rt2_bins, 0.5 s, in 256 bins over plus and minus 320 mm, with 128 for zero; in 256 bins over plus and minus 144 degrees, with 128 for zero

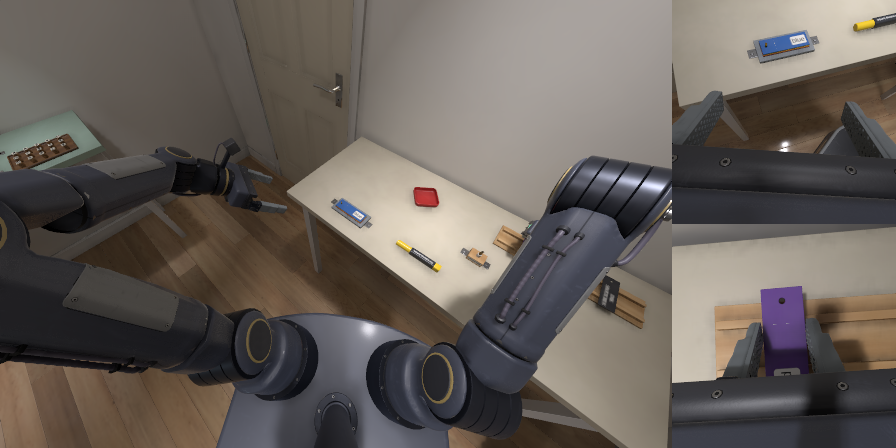R 503 -571 56, 48 -31 -82, -54 -84 0, 39. L 420 235 233, 43 -61 -67, -81 -58 1, 110. Base. Camera 43 10 683, 56 8 -83, 15 -99 0

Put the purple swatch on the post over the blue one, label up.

0 134 178 140 128 128 143 173 128 128 128 128 128 128 0 128 128 128
